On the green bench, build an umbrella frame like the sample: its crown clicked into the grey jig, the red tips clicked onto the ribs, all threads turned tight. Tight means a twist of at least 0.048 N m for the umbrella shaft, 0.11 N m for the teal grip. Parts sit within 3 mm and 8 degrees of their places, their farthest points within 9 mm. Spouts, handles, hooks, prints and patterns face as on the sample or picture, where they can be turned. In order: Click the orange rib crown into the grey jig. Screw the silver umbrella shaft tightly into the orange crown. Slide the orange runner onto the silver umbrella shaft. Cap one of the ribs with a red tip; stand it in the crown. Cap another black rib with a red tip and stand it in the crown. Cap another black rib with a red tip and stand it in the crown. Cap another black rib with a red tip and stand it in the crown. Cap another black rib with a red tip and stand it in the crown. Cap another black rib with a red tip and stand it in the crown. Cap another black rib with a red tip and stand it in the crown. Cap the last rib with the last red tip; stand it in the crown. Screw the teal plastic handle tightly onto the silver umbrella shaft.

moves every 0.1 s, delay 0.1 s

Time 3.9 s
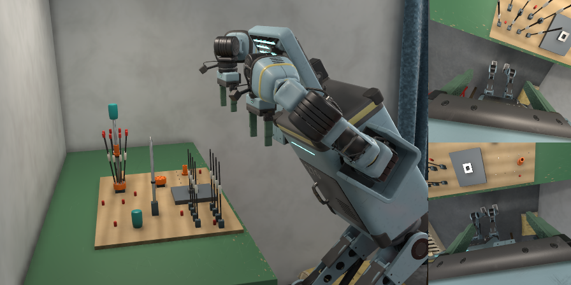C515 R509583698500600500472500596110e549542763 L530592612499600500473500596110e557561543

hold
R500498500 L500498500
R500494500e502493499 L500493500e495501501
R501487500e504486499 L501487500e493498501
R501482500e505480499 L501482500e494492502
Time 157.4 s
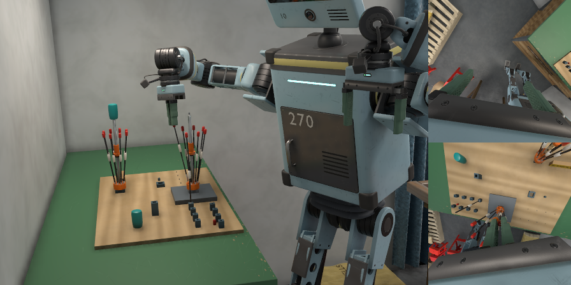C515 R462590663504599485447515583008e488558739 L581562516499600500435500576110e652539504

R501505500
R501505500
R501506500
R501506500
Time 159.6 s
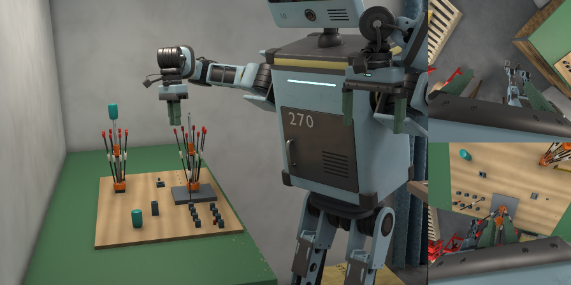C515 R465588654503599487437512577019e482554733 L581562516499600499435500576110e652539504

R517506444502479503500e469468455
R517515444502478503500
R518526448502477502500
R519534452502476502500
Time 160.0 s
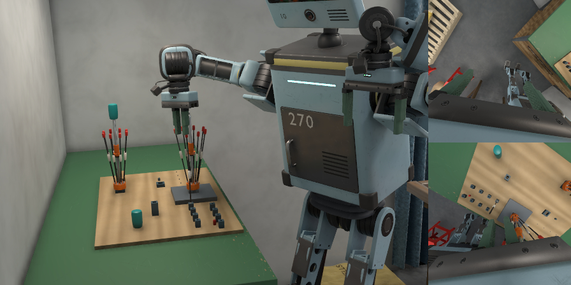C515 R473594630502600492415506552019e470542712 L581562516499600500435500576110e652539504

R521541456501476502500
R523544460501476502500
R523547465502477502500e488506447
R523549468502479501500e491510447
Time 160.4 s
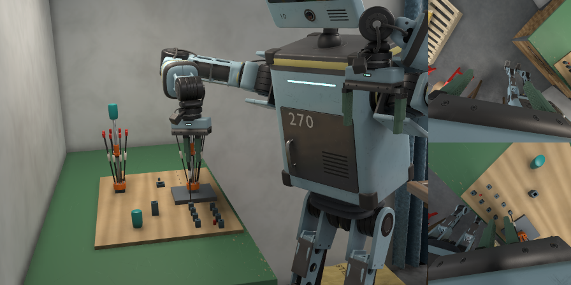C515 R482612613501600496402502519019e462543688 L581562516499600499435500576110e652539504

R523551471501482501500e494518449
R522552474501485501500e497523452
R519545478501488501500
R515538482500490500500
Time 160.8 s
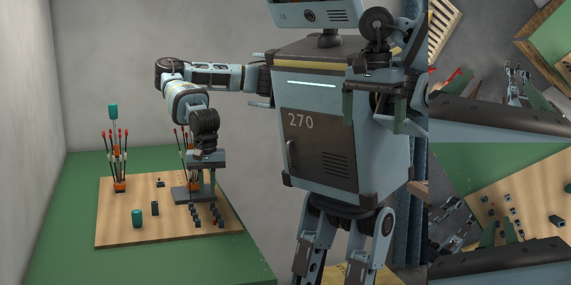C515 R491634601500600499400500496019e461551666 L581562516499600499435500576110e652539504

R509528490500494500500
R504520497
R501511499
hold
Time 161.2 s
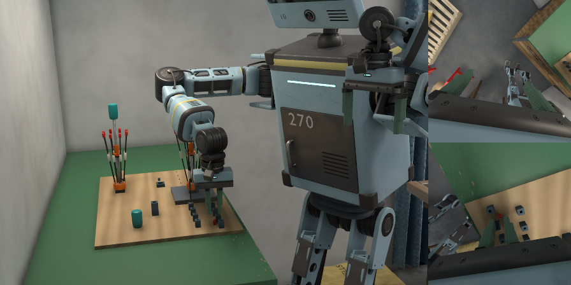C515 R494643598500600500400500490019e462556661 L581562516499600499435500576110e652539504

hold
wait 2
R499504500
R499509500
R500513499
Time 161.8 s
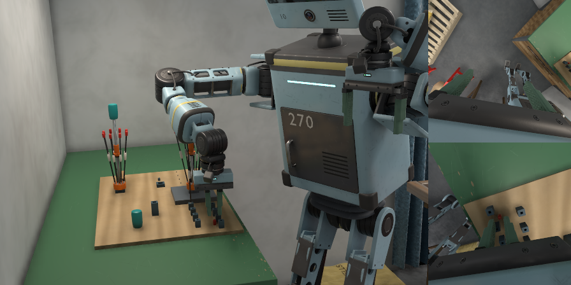C515 R494644598500600499400500491019e462558661 L581562516499600500435500576110e652539504

R500514499
R501511500
R500507500
R500504500
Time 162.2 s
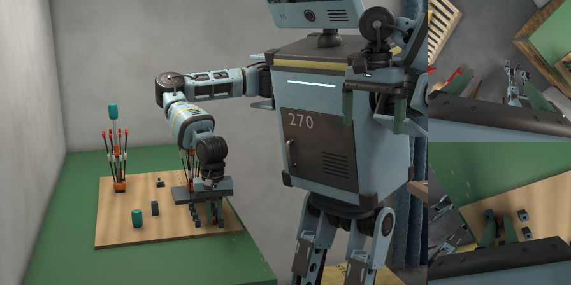C515 R494649598500600500400500491019e462560660 L581562516499600500435500576110e652539504

hold
hold
hold
R500500500499500500481
hold
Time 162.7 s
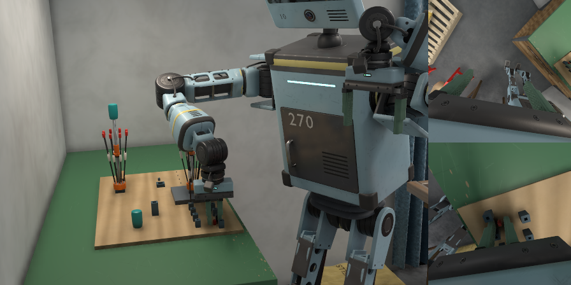C515 R494650598500600499400500491019e462561660 L581562516499600500435500576110e652539504

R500500500500500500500
hold
hold
hold
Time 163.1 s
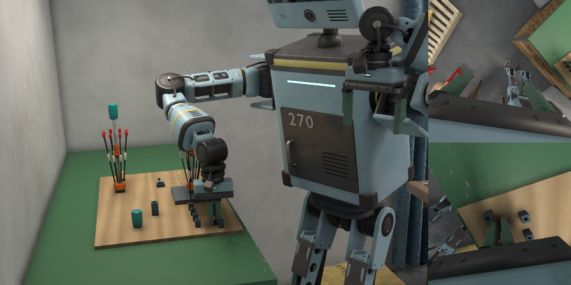C515 R494650598500600499400500491008e462561660 L581562516499600500435500576110e652539504

R500495500
R500488500
R499480503500503500500
R497473507500507500500e499482511
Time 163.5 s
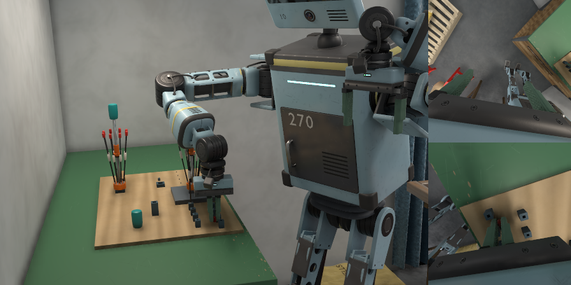C515 R494645599500600499400500492008e462558661 L581562516499600500435500576110e652539504

R495465511500512500500
R493456516500518500500
R491452521501522499500
R488450524501524499500
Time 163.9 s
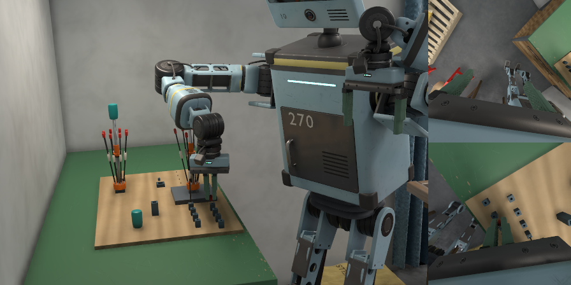C515 R491630604500600498401500513008e461551669 L581562516499600500435500576110e652539504

R486451527501522500500e504475540
R483454530501519500500
R480457532501515500500
R478460533500513500500
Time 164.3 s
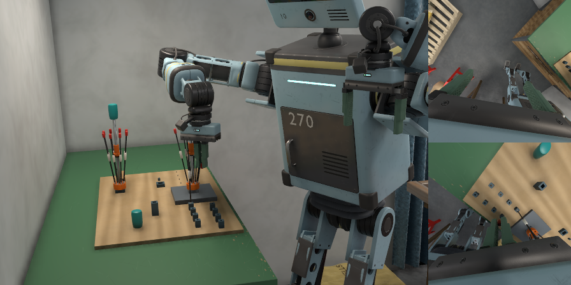C515 R485609616500600499410501543008e463541687 L581562516499600500435500576110e652539504

R479464531500510500500
R482472526501508500500
R487484518501505500500
R492498509501503500500
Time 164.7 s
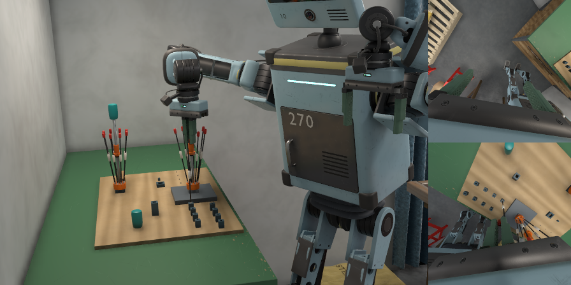C515 R476594629501600499417501556008e468540706 L581562516499600500435500576110e652539504

R496505503
hold
hold
hold
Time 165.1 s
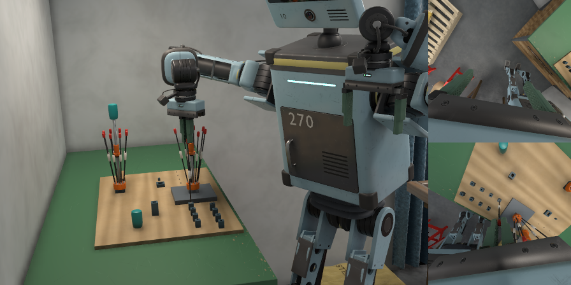C515 R475596630500600499418501557008e468541707 L581562516499600500435500576110e652539504

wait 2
R500504499
R500508499
R500510499
R500509500
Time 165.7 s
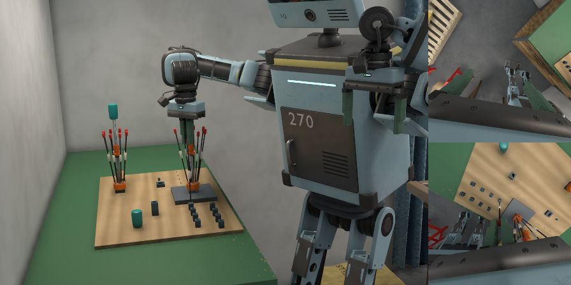C515 R475597630500600499417501556008e468542707 L581562516499600500435500576110e652539504

R500509500
R500509500e500500501
R500509500
R500510500
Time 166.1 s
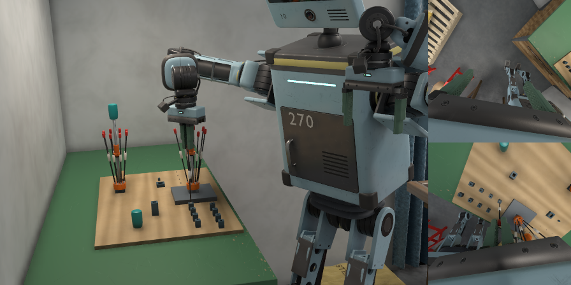C515 R475601630500600499418501557008e467542707 L581562516499600500435500576110e652539504

hold
R500506501
hold
hold
R500494501
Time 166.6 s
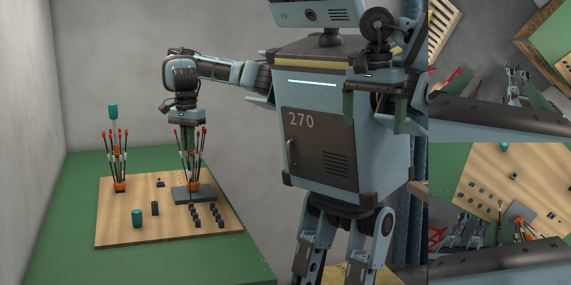C515 R475602630500600499417501556008e467543706 L582562516499600500435500576110e652539504

R500483501
R499475501500501500500
R498476504500503499500
R491481513501509498500
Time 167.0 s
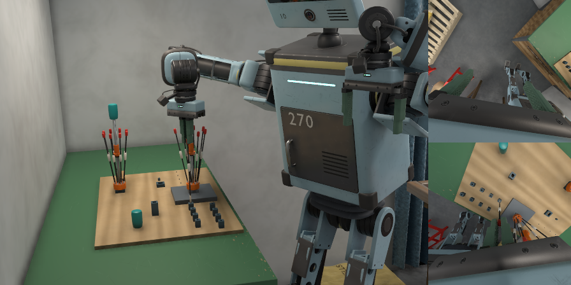C515 R475594631501600499419501558008e468541708 L581562516499600500435500576110e652539504

R483486524503516497500
R478488535506525495500
R477488541508532493500e511506524
R483491537508532494500e510506520
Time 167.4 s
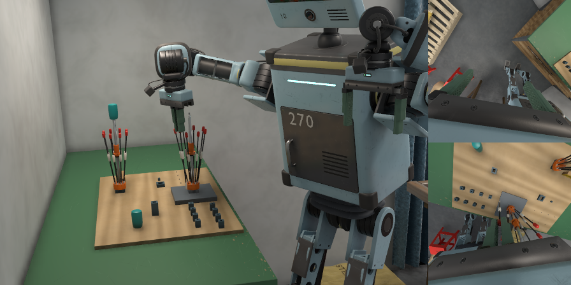C515 R467588644510599504444502583008e472543717 L581562516499600500435500576110e652539504

R491495529508527496500e508505516
R497502517505517498500e505504509
R500508508503507499500
R501508503
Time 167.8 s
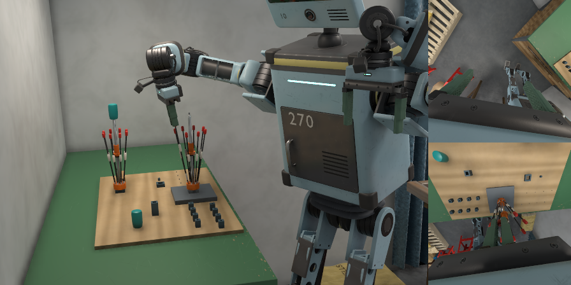C515 R464588653516598508468497595008e475545722 L582562516499600500435500576110e652539504

hold
hold
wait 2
R500501499
R500504499
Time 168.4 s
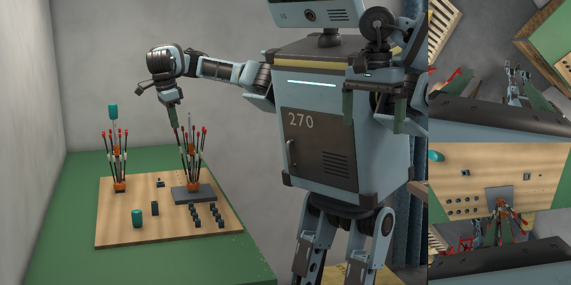C515 R465589653516598509468497595008e475546722 L581562516499600500435500576110e652539504

R501506499
R501506500499501500500
R501506501
R501506501500500500500
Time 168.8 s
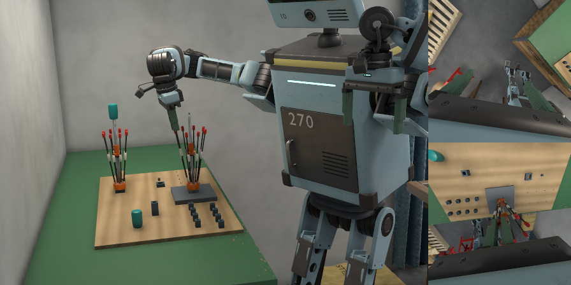C515 R465592653516598508469497595008e475547722 L581562516499600500435500576110e652539504

R501506500
R500505500
R500505501
R501506501
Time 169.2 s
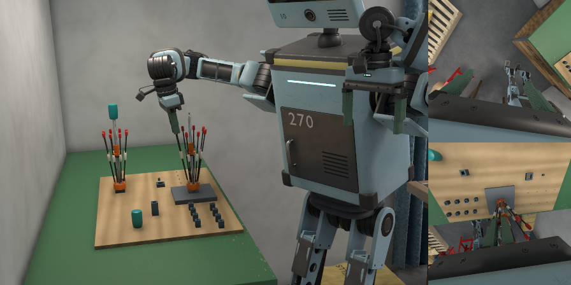C515 R465594653516598509469497595008e475547723 L581562516499600500435500576110e652539504

R501506500
hold
R500501500
hold
hold
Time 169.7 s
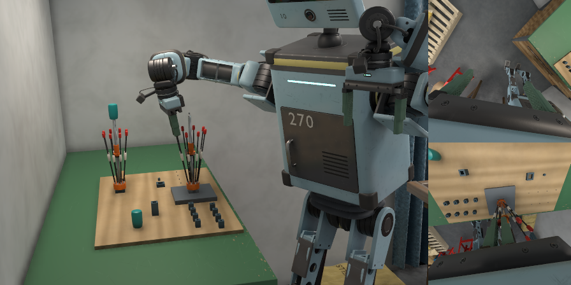C515 R465595653516598508469497595008e475548723 L581562516499600500435500576110e652539504

R500501501500500500513
hold
hold
hold
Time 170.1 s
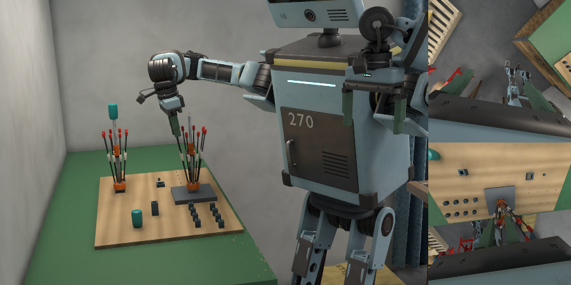C515 R465596653516598508469497595021e475548723 L581562516499600500435500576110e652539504

R500495499
R498487498
R495485495500499500500
R492491490499497500500
